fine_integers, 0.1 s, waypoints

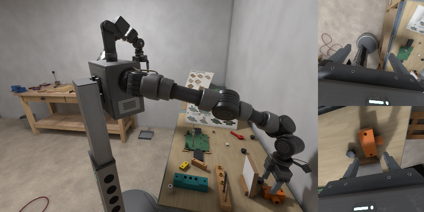R 426 -722 88, -10 11 -99, -73 -69 0, 70. L 360 259 488, 1 0 -100, 57 -82 0, 110. Base. Camera -242 -885 691, 51 77 -37, 82 -57 -5
42558,-72161,8848,-28209,12176,2087,6984,35997,25936,48782,29969,9352,76,11000,0,0,0

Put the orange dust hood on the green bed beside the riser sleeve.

42559,-72190,8617,-28213,12179,2089,6984,36073,25904,48815,30008,9259,20,11000,-40,0,-4
